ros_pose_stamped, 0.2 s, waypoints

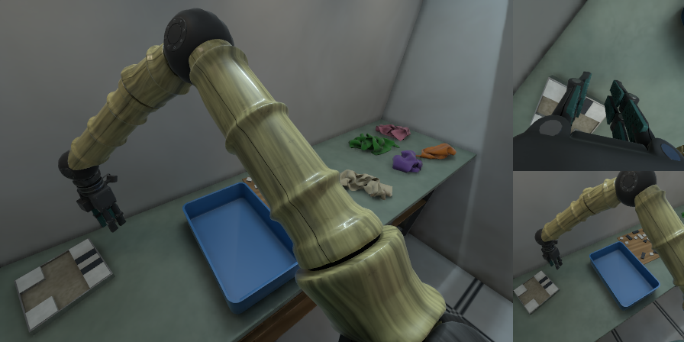R 800 66 132, 1 1 -100, -87 -49 -1, 36. Base. Camera 122 -50 707, 66 -46 -60, -57 -82 0
pose: {position: {x: 0.8004, y: 0.0662, z: 0.1325}, orientation: {x: -0.863, y: 0.505, z: -0.003, w: 0.006}}
gripper: {position: 0.0356}
base: {forward: 0.0000, left: 0.0000, turn_left: 0.000}

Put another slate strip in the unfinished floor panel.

pose: {position: {x: 0.8085, y: 0.0143, z: 0.1422}, orientation: {x: -0.884, y: 0.467, z: -0.003, w: 0.001}}
